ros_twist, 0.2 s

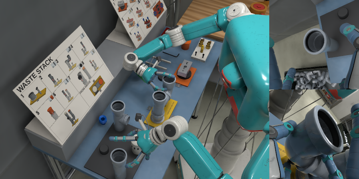R 373 -84 145, -78 57 -26, 57 82 8, 48, tips 0 -45 122, 78 0 121, 0 16 120, -78 0 121. L 565 280 223, 70 -7 -71, -9 -100 0, 108, tips 0 61 123, 94 0 111, 0 -61 123, -90 0 114. Base. Camera 571 800 1149, -3 -66 -75, -100 5 0

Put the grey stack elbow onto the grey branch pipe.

right_twist: {linear: {x: 0.003, y: 0.005, z: 0.001}, angular: {x: 0.00, y: 0.00, z: 0.00}}
right_gripper: {position: 0.033}
right_thumb: {thumb_x: 0.000, thumb_y: 0.004, thumb_z: -0.006}
right_index: {index_x: 0.000, index_y: 0.000, index_z: 0.000}
right_middle: {middle_x: 0.000, middle_y: 0.000, middle_z: 0.000}
right_ring: {ring_x: 0.000, ring_y: 0.000, ring_z: 0.000}
left_twist: {linear: {x: 0.000, y: 0.000, z: 0.000}, angular: {x: 0.00, y: 0.00, z: 0.00}}
left_gripper: {position: 0.108}
left_thumb: {thumb_x: 0.000, thumb_y: 0.000, thumb_z: 0.000}
left_index: {index_x: 0.000, index_y: 0.000, index_z: 0.000}
left_middle: {middle_x: 0.000, middle_y: 0.000, middle_z: 0.000}
left_ring: {ring_x: 0.000, ring_y: 0.000, ring_z: 0.000}
cmd_vel: {linear: {x: 0.000, y: 0.000}, angular: {z: 0.00}}
